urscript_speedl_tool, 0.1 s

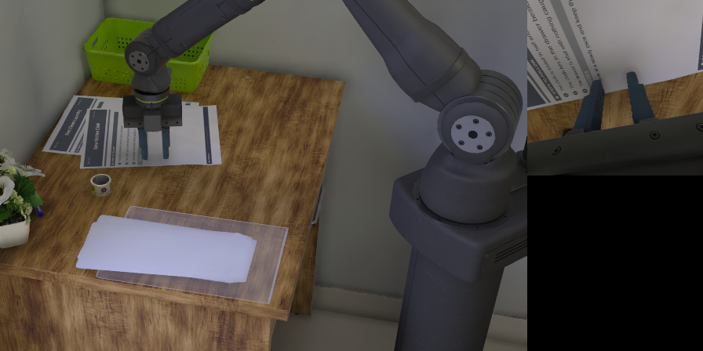R -184 1005 1426, 1 100 0, 100 -1 9, 30. Camera 1778, 2 60 80, 100 -3 0

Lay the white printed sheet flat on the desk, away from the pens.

speedl(in_tool([0.001, -0.002, 0.028, 0.00, 0.00, 0.00]), a=5)
rq_move(185)
